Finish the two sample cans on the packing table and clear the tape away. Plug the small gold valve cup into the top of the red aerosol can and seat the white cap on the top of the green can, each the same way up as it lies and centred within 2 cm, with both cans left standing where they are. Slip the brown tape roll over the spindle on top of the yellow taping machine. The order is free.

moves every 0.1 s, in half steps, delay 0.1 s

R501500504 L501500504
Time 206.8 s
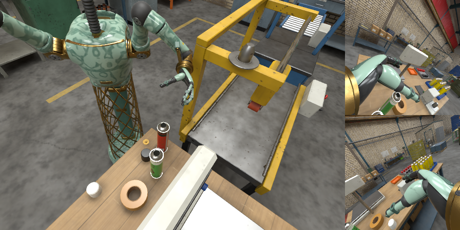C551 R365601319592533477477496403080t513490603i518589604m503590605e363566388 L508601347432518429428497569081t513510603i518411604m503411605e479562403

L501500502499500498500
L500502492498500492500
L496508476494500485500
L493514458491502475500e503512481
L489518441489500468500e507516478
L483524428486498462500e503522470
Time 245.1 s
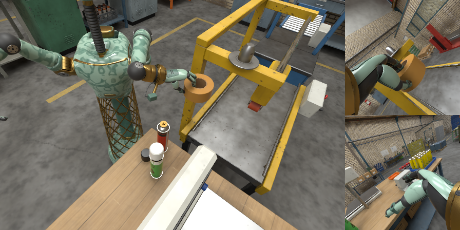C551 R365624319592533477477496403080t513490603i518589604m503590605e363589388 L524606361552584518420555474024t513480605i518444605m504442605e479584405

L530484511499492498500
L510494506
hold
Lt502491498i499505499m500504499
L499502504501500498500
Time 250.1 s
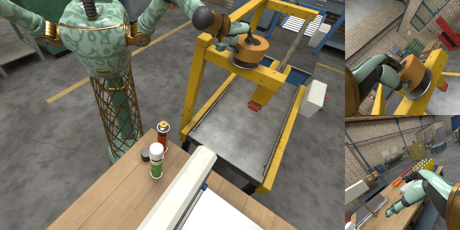C551 R366585319592533477477496403080t513490603i518589604m503590605e363550388 L565576380547586519420550468024t513480604i517444605m504442605e502548417

L495514503
L499508504499500502500
hold
hold
L501502504t500492499
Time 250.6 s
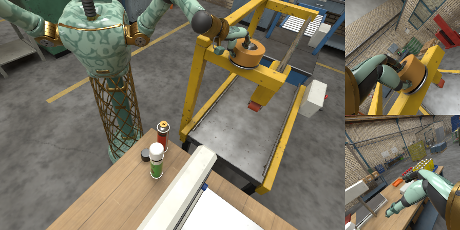C551 R365585319592533477477496403080t513490603i518589604m503590605e363550388 L564579380545588518419548467024t513480604i517445605m504443605e502549417

L499502502t500496499i500502499m500501500
L497502503t500501500i500499500m500499500
Lt500502500i500498500m500498500
L496500501t500503500i500497500m500497500
L494498502t500504500i500496500m500495500
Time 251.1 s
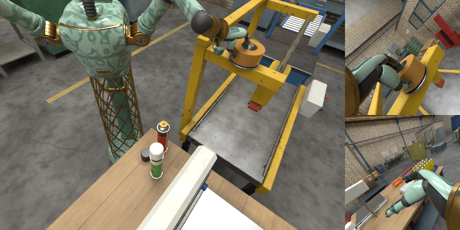C551 R366585319592533478477496403080t513490603i518589604m503590605e363550388 L564579380545588518419548467026t513481605i517443605m504442605e502548417

L487484499t500509500i500488500m500489500
L481470497t500516500i500481500m500483501
L466464490t500522500i500475499m500475500
L455462485i500485500m500483500
L443466480i500492499
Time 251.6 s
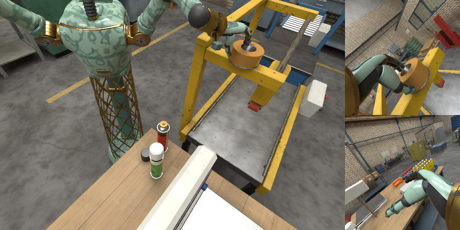C551 R366584319592533477477496403080t513490603i518589604m503590605e363550388 L558573378545588518419548467071t513502605i517418606m504418606e498547415

L439472479
L441476480
L448478483
L457482486
L468486490
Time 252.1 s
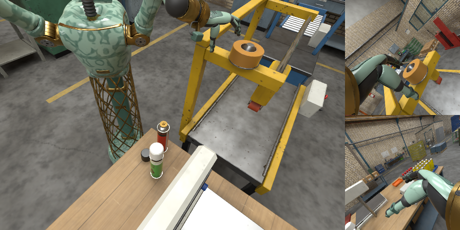C551 R365585319592533477477496403080t513490603i518589604m503590605e363550388 L543565372545587518419548467080t513507604i517414605m504414605e490545411

L482494496
hold
hold
hold
hold
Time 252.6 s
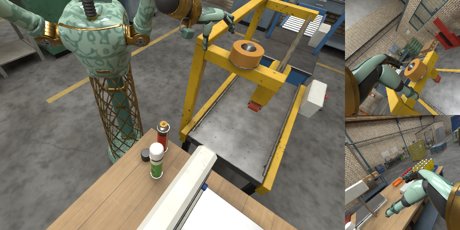C551 R365585319592533477477496403080t513490603i518589604m503590605e363550388 L540564370545588518419548467080t513507604i517414605m504414605e488544410

hold
hold
hold
hold
hold
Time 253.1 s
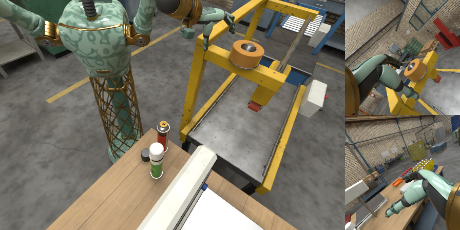C551 R365585319592533477477496403080t513490603i518589604m503590605e363550388 L540564370545588518419548467080t513507604i517414605m504414605e488544410

hold
hold
hold
hold
hold
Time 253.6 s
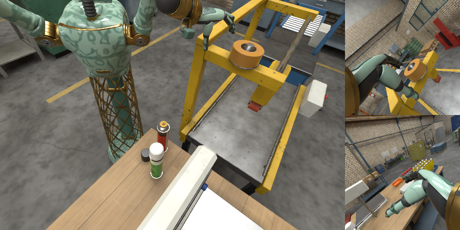C551 R365585319592533477477496403080t513490603i518589604m503590605e363550388 L540564370545588518419548467080t513507604i517414605m504414605e488544410

done
